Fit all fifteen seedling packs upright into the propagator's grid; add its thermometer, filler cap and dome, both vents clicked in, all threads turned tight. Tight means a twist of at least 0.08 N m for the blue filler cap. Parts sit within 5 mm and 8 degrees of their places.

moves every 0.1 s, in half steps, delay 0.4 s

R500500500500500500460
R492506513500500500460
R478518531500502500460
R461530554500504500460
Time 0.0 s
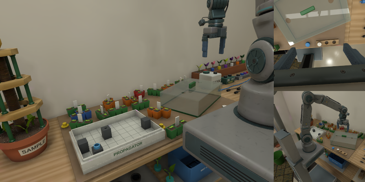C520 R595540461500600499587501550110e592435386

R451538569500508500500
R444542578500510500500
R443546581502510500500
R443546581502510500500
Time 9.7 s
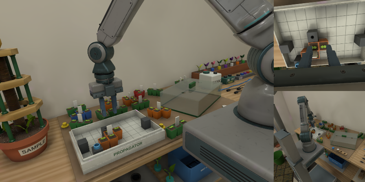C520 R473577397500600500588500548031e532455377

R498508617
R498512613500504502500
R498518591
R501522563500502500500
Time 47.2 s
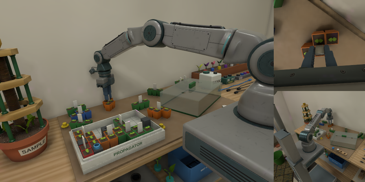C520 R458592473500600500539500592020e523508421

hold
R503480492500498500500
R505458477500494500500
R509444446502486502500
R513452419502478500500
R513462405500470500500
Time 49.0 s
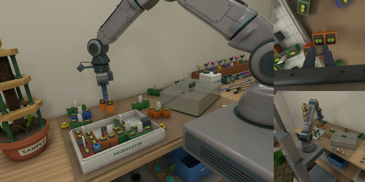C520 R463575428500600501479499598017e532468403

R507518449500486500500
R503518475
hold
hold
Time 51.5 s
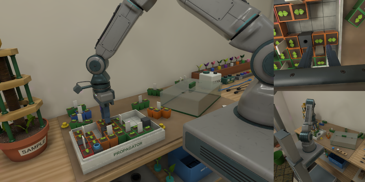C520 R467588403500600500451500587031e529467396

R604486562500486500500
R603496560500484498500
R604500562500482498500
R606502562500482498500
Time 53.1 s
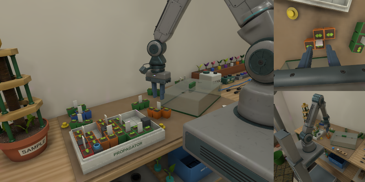C520 R524581437500600500429500570031e568451411

R500550500500500500497
R498542500
R502526500500498500497
R500514500
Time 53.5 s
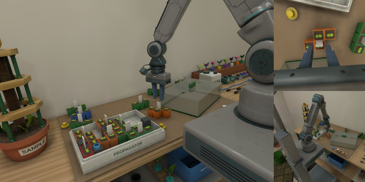C520 R524584437500600500429500570028e567452411

R500504502500500500497
R500502500
R500500500500500500497
hold
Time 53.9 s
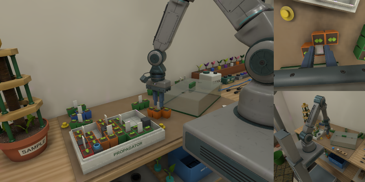C520 R524592437500600500428500570022e563456415

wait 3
R499478496
R496454488500502500500
R485438468502506500500
R476438443500510500497
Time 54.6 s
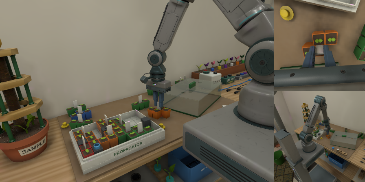C520 R524592437500600500428500570019e563457416

R465450422500516500500
R464464412500520500500
R461476408500522502500
R461482408498522502500
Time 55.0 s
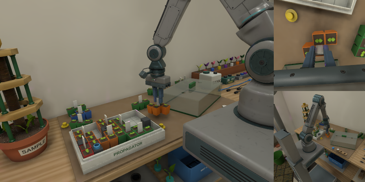C520 R524586436500600500429500570018e565452411

R461488408498520500500
R466494414500518500500
R470504431500514500500
R482512454
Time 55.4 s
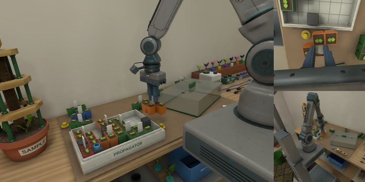C520 R516576417500600500439500579018e563445398

R491512477
hold
hold
hold
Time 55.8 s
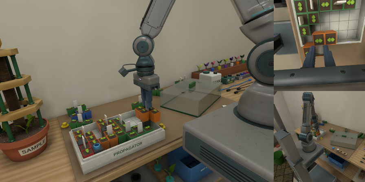C520 R509575402500600501449499586018e557443389

hold
R500500500500502500500
R500502502
R501508506500500500500
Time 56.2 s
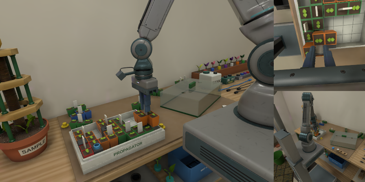C520 R508577397500600500451500587017e555444389

R503518506500498500500
R503528504
R502536500
R500540500
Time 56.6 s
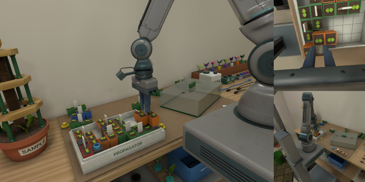C520 R508577397500600500451500587017e555444389

R500538500
R500528500
R500516500
hold
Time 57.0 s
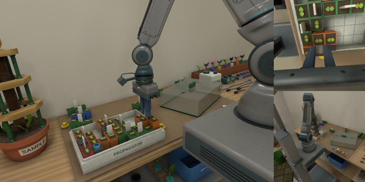C520 R508583398500600500451500587017e551447391

hold
R502504500500500500514
R502502500
R500500500
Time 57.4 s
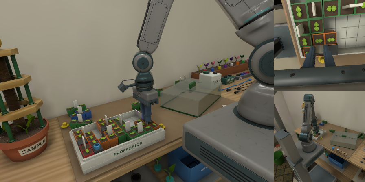C520 R508588398500600500451500587017e547450392

hold
R500494500
R500472500
R503448506
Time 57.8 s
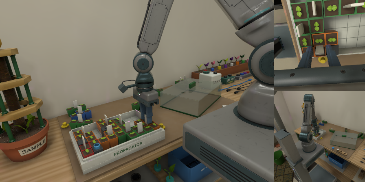C520 R508588398500600500451500587031e546451393

R517440534
R533452566500502500500
R545472591
R548486598500504500500
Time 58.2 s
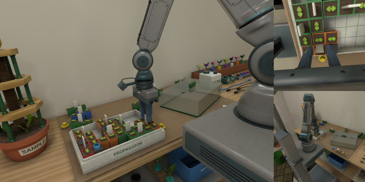C520 R508585398500600500451500587031e548449392

R548496602
R549498604500504498500
R550502602500504498500
R550502602500504500500
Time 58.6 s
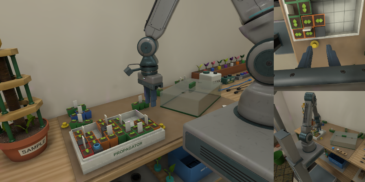C520 R514576412500600500451500587031e560444394

R550502602500504500500
R548500602502506500500
R548502602
R548502602502504500500
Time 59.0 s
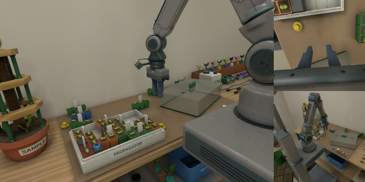C520 R524576433500600500454500589031e567446403

R550502602500506500500
R548500602500506500500
R548500600500506500500
R548502600
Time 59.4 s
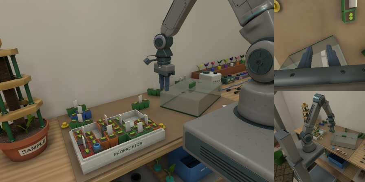C520 R534576454500600500457500590031e574450412

R548502602502504500500
R548502602502504498500
R548502602500506498500
R548502600500506500500
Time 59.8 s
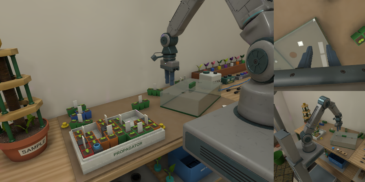C520 R543577472500600500460500592031e580456421

R548502602
R548500602502504500500
R547502603
R546504601502504500500
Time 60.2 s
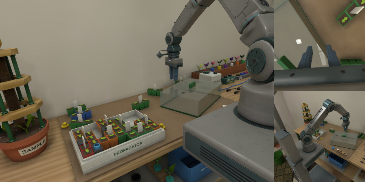C520 R554577495500600499464501593031e585465431

R546508601
R544510597
R533516578500502500500
R522518556
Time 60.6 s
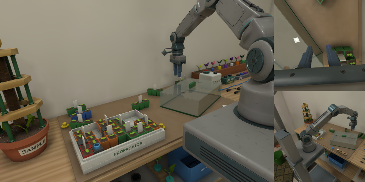C520 R564577516500600499466501594031e589478440

R512512529
R504504512
hold
hold
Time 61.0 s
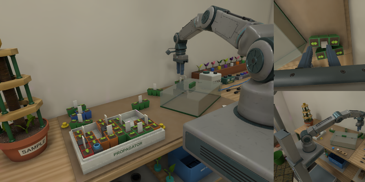C520 R572580532499600499468501595031e589499449

hold
hold
R500522502502500500497
R499544506
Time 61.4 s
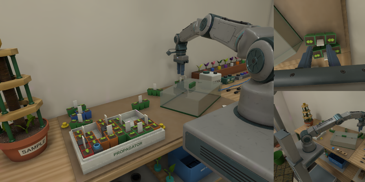C520 R574582536499600499468500595031e588506451

R499554504
R498544502500500500497
R500526500
R500514500500502500497
hold
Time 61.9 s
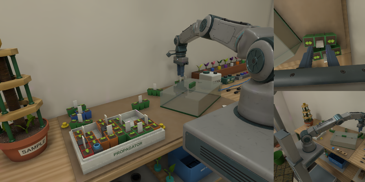C520 R574586537500600500468500595028e588508452

R500502500500500500497
hold
R502500500500500500497
hold
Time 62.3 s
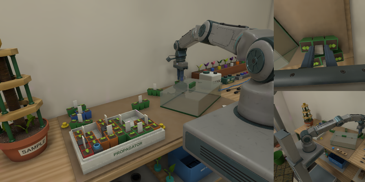C520 R574592537500600500469500595022e587513452

hold
R500500500
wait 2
R500472500
R498440498
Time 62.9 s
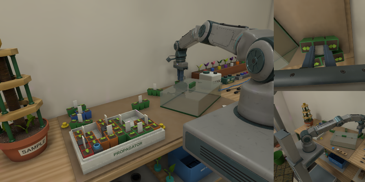C520 R574592537500600500469500595019e587513452

R492408489
R487400476
R474404457
R461420437500498500500
R448444418
R443464409500496500500
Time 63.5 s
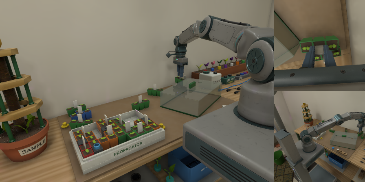C520 R573582536500600500469500595019e588506451

R440484405e495418450
R438496404498496500500
R440504403498496500500
R438504404498496500500
